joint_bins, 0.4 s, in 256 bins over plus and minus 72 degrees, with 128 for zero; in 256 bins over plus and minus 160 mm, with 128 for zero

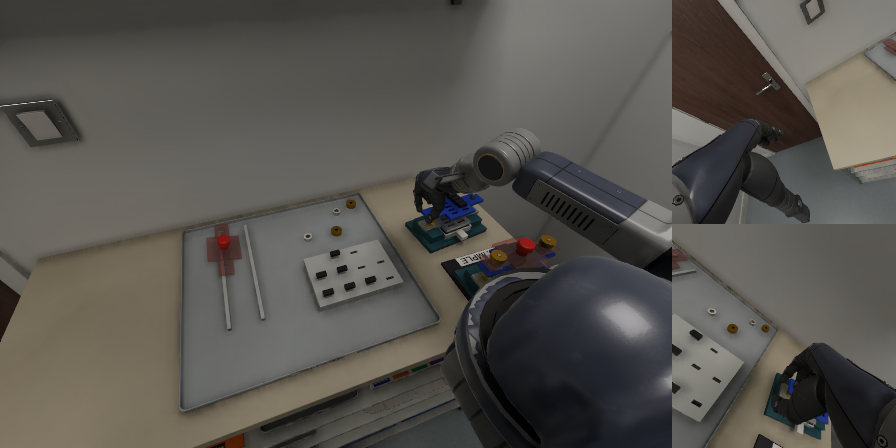R joints 105 87 -87 106 78 -56 16, 401 -486 162, 3 -1 -100, 97 -23 3, 10, tips 15 29 124, 15 65 125, 6 43 72, -10 40 64, -21 39 59. L joints 94 88 -44 98 92 -99 4, 368 451 346, 0 0 -100, -100 0 0, 96, tips 15 12 123, 21 -106 124, 4 -106 125, -13 -107 122, -28 -104 102. Torso joints 603. Base. Head -34 44. Camera 99 -47 608, 59 -41 -70, -57 -83 0

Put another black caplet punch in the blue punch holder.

121 124 119 154 99 122 169 26 128 128 128 128 128 128 128 128 129 128 128 129 128 128 128 128 128 128 128 128 128 128 255 128 128 128 128 128 128 128 128 128 128 128 128 128 128 128 127 128 128 128 128 128
